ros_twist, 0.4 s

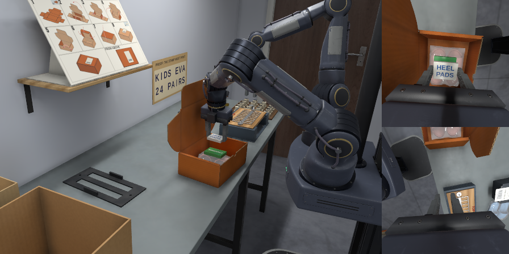R 370 -241 247, 0 0 -100, 97 -23 0, 26. L 451 -6 127, -3 -14 -99, -97 23 0, 59. Base. Camera 183 1115 613, 29 -88 -37, -94 -33 3

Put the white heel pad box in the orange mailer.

right_twist: {linear: {x: 0.000, y: 0.000, z: 0.000}, angular: {x: 0.00, y: 0.00, z: 0.00}}
right_gripper: {position: 0.026}
left_twist: {linear: {x: -0.001, y: -0.001, z: -0.086}, angular: {x: 0.00, y: 0.00, z: 0.00}}
left_gripper: {position: 0.056}
cmd_vel: {linear: {x: 0.000, y: 0.000}, angular: {z: 0.000}}
